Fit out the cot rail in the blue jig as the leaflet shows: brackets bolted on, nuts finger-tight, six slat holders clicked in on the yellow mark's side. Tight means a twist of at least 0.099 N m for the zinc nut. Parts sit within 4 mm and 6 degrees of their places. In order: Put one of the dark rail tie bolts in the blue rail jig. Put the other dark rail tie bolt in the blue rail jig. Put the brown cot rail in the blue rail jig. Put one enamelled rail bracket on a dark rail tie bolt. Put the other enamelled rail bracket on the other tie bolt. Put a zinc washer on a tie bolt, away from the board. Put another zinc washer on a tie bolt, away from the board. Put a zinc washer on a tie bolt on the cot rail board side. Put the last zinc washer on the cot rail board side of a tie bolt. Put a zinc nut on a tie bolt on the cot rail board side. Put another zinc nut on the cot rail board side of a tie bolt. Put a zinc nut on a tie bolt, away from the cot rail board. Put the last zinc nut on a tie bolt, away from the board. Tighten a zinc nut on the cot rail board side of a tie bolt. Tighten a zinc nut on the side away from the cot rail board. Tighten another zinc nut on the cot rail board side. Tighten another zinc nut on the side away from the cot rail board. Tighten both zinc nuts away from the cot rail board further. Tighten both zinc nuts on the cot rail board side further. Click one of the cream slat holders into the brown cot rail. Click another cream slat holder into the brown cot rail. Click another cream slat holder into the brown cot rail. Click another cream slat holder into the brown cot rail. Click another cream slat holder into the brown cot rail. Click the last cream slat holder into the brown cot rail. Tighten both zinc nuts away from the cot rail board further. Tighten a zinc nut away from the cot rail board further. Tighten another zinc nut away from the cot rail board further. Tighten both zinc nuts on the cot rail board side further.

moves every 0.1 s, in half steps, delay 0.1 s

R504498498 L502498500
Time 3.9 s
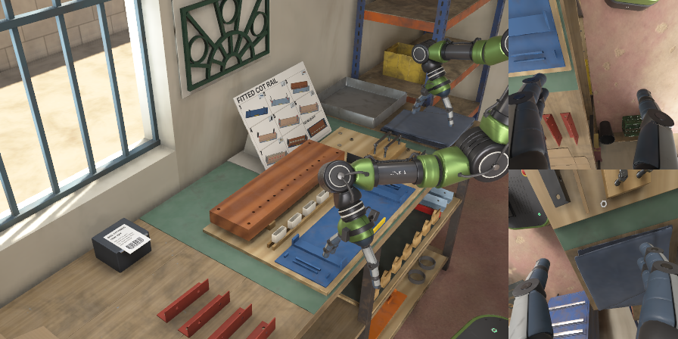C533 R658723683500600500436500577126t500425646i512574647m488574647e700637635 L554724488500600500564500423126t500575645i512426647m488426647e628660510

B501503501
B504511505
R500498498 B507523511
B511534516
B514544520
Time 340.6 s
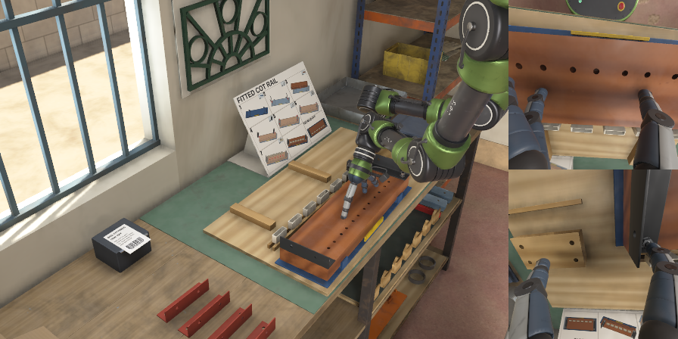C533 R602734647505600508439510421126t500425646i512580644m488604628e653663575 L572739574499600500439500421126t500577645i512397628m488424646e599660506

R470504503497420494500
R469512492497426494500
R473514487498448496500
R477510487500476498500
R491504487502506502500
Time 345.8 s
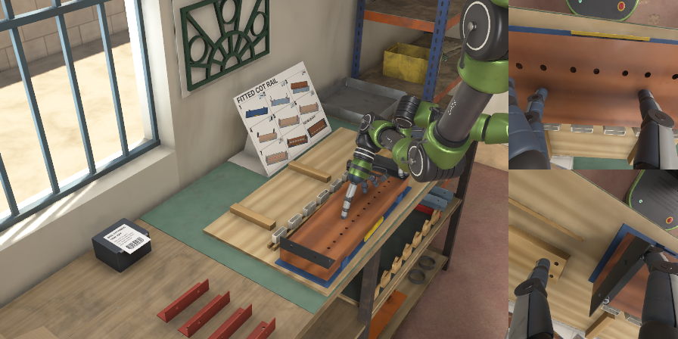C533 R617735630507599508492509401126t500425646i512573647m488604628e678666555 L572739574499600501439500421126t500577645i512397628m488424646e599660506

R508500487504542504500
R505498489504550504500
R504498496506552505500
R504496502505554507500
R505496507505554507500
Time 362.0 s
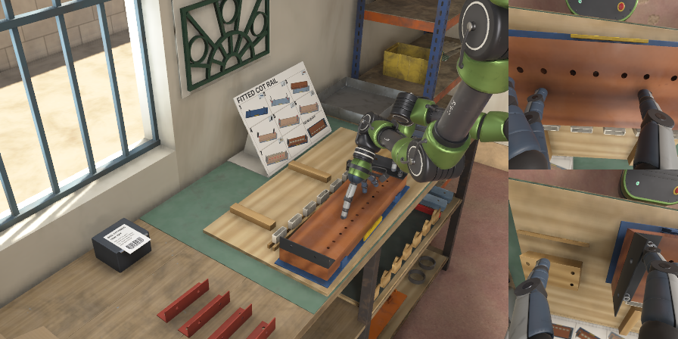C533 R620733632506599509466510407126t500425646i512571648m488604628e676666557 L572739574500600500439500421126t500576645i512397628m488424646e599660506

R475516487496448496500
R479516486498476498500
R491508487502506502500
R504502486504528504500
R510498487503542506500
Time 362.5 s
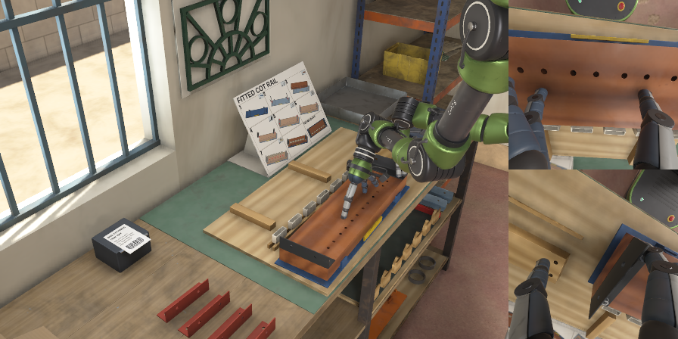C533 R616735630507599509490510401126t500425646i512573647m488604628e677666556 L572739574500600500439500421126t500576645i512397628m488424646e599660506

R509498491503548506500
R508498497504550504500
R508496503504552504500
R513496506504552504500
R523496509504552504500
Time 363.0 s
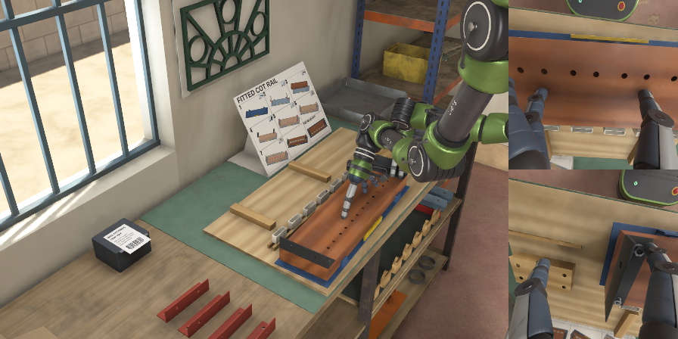C533 R619735629506599509458510410126t500425646i512578645m488604628e676666557 L572739574499600501439500421126t500577645i512397628m488424646e599660506

R534498506504550504500
R536496504504544502500
R519490508500508500500
R498482516498470496500
R484482518497438494500
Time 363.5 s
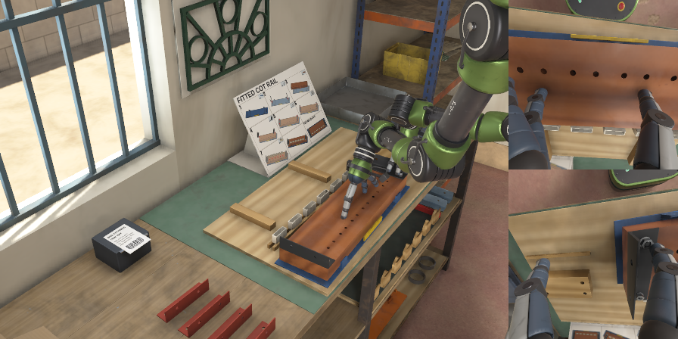C533 R623734630505599509438510422126t500425646i512584642m488604628e675666558 L572739574500600500439500421126t500576645i512397628m488424646e599660506

R474490513497424492500
R470504503497420492500
R469512490497424494500
R473516487498448496500
R479516486
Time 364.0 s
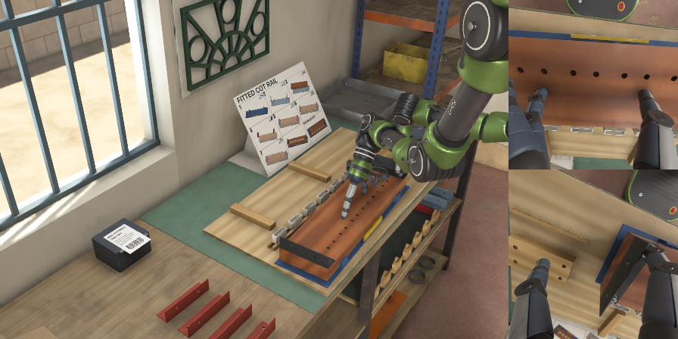C533 R617734632506599508486509401126t500425646i512575646m488604628e677666556 L572739574500600501439500421126t500577645i512397628m488424646e599660506

R491508487502506502500
R504502486504528504500
R510500487504542504500
R509498491504548504500
R508496497504550504500
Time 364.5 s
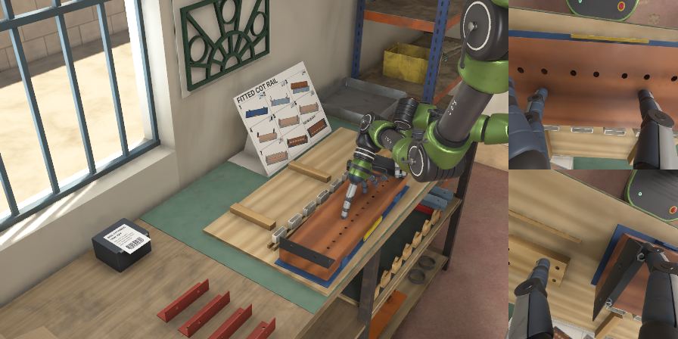C533 R617736629506599509478510403126t500425646i512575646m488604628e678666555 L572739574499600501439500421126t500577645i512397628m488424646e599660506

R510496503504552504500
R515496506504552504500
R523498509504550504500
R532498506504550504500
R536496504504544502500
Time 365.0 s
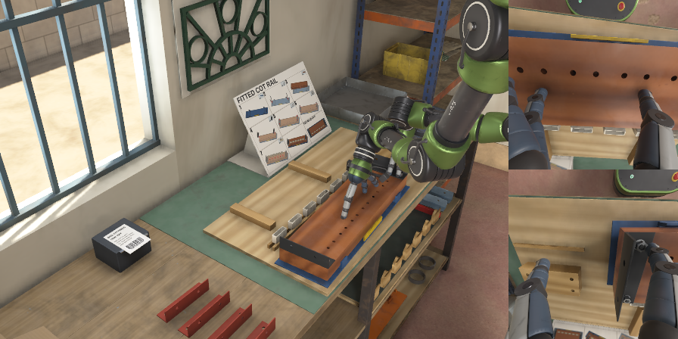C533 R620735629506599509446510417126t500425646i512580644m488604628e675666558 L572739574500600500439500421126t500576645i512397628m488424646e599660506

R519488510502510500500
R500480516498470496500
R484482518497438494500
R474490513497424494500
R470504503497420494500
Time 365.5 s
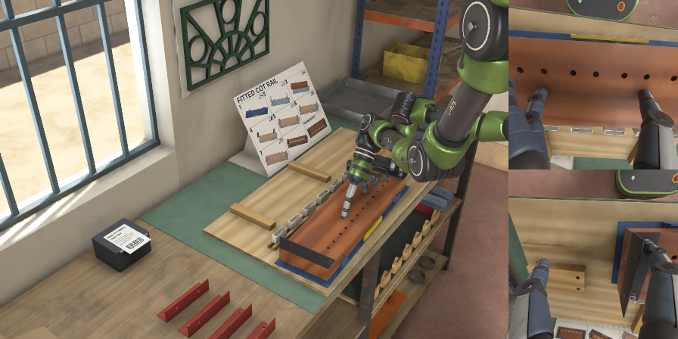C533 R622733632506599508454510412126t500425646i512576646m488604628e675666557 L572739574500600500439500421126t500576645i512397628m488424646e599660506

R469512492497426494500
R479510492498448496500
R489508493500472498500
hold
hold
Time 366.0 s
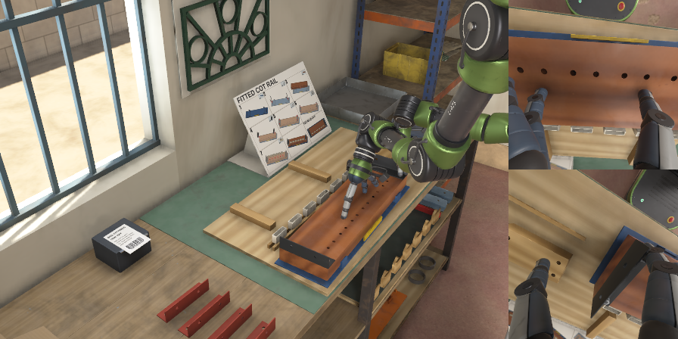C533 R617735631506599509493509401126t500425646i512574647m488604628e678666555 L572739574500600500439500421126t500577645i512397628m488424646e599660506

hold
R494502495
R489506493500504500500
R493506489502516502500
R504502486502530502500
R510498487504542504500
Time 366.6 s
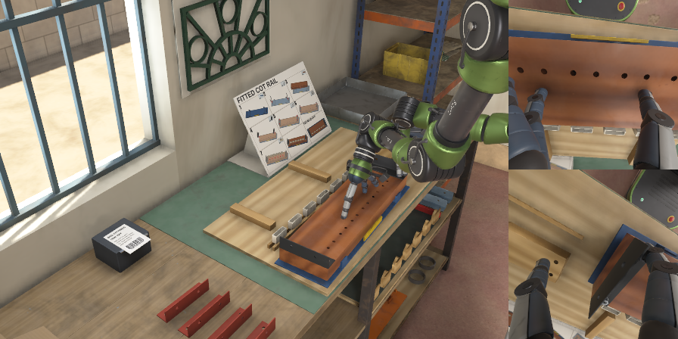C533 R616735630506599509491509401126t500425646i512575646m488604628e677666556 L572739574500600500439500421126t500577645i512397628m488424646e599660506

R509496491504548504500
R508496497504550504500
R510496503504550504500
R515498506504550504500
R523498509504550504500
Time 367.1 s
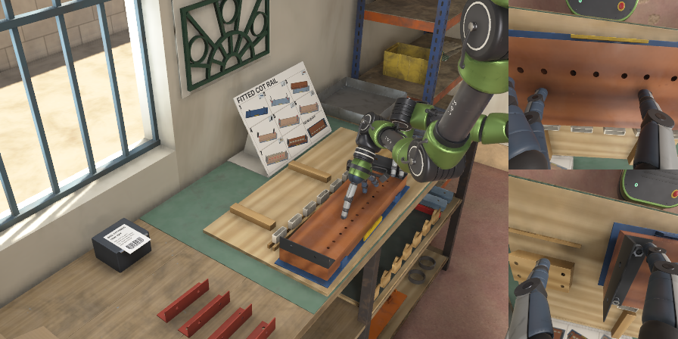C533 R618735629506599509461510409126t500425646i512577645m488604628e676666557 L572739574499600501439500421126t500577645i512397628m488424646e599660506

R532498506504550504500
R534496504504542502500
R519488508502508500500
R500482516498468496500
R484482518497438494500
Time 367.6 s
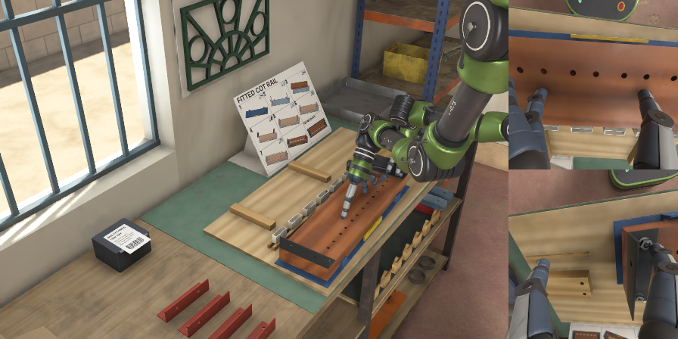C533 R623735630505599509436510424126t500425646i512584642m488604628e675666558 L572739574500600500439500421126t500576645i512397628m488424646e599660506

R474492513495424491500
R468504502497420492500
R467512492497424494500
R471514487498448496500
R479514486
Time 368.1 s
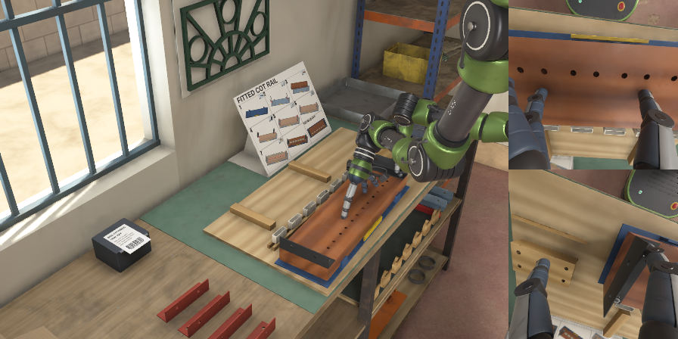C533 R618733632506599508481509402126t500425646i512575646m488604628e677666556 L572739574500600500439500421126t500577645i512397628m488424646e599660506

R491508487502506502500
R504502486504528504500
R509500489504542504500
R511498491504548504500
R510496497504550504500
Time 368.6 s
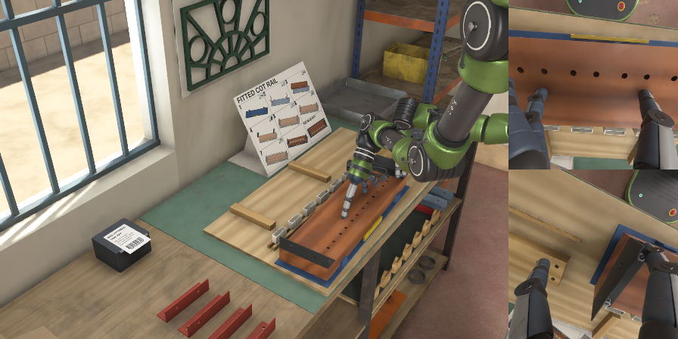C533 R617736629506599509481510402126t500425646i512575646m488604628e678666556 L572739574499600501439500421126t500577645i512397628m488424646e599660506

R510496503503552506500
R515496506504552504500
R521498508504550504500
R532498506504550504500
R534496504504544502500
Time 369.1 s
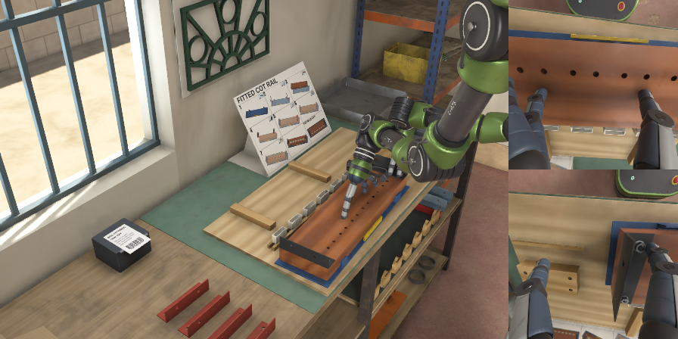C533 R620735629506599508449510415126t500425646i512580644m488604628e675666557 L572739574500600500439500421126t500576645i512397628m488424646e599660506

R519488510502510500500
R498480516498470496500
R484482518497438494500
R474490513497424492500
R470504503497420494500
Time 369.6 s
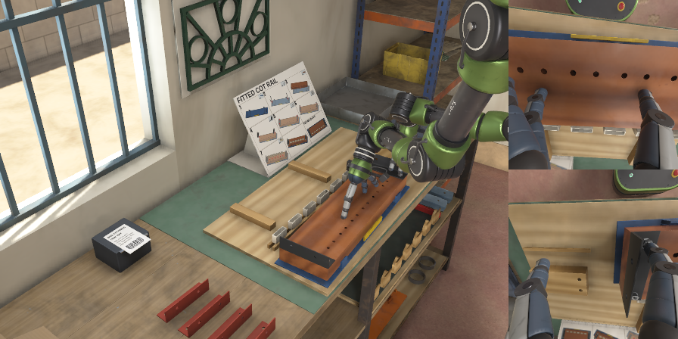C533 R622733631506600508449510415126t500425646i512577645m488604628e675666557 L572739574500600500439500421126t500576645i512397628m488424646e599660506

R469512492497424494500
R471516487498448496500
R477514487
R491508487502506502500
R504502486502528504500
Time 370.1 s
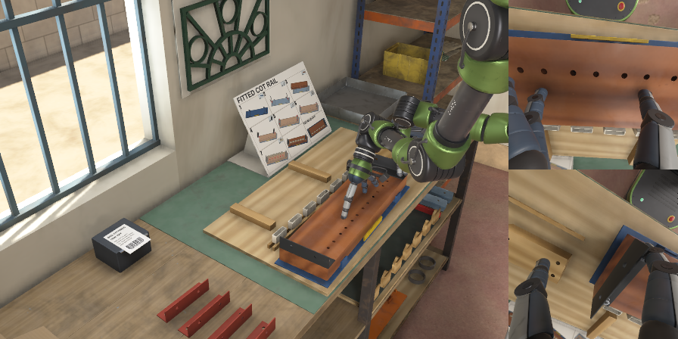C533 R616735631507599509493509401126t500425646i512574647m488604628e677666555 L572739574500600500439500421126t500577645i512397628m488424646e599660506

R510498487504542504500
R511496491504548504500
R510496497504550504500
R510496503503552506500
R515496506504552504500
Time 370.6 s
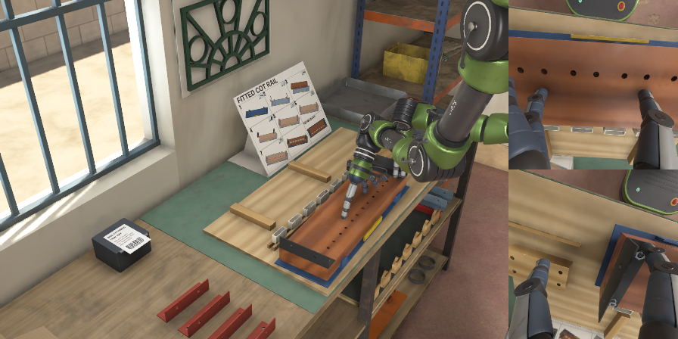C533 R618735629506599509468510406126t500425646i512576646m488604628e677666556 L572739574499600501439500421126t500577645i512397628m488424646e599660506

R521498508504550504500
R532498506504550504500
R534496504504544502500
R519488510502510500500
R498480516498470496500
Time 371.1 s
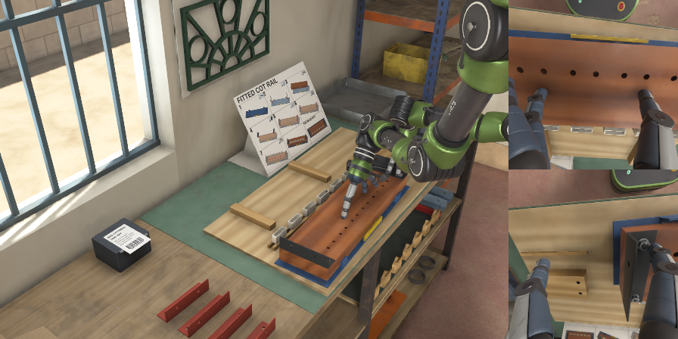C533 R623735629505599509438510423126t500425646i512583643m488604628e675666558 L572739574500600500439500421126t500576645i512397628m488424646e599660506

R482484518497438494500
R474492513497424492500
R470504503497420494500
R469512492497426494500
R471514487498448496500
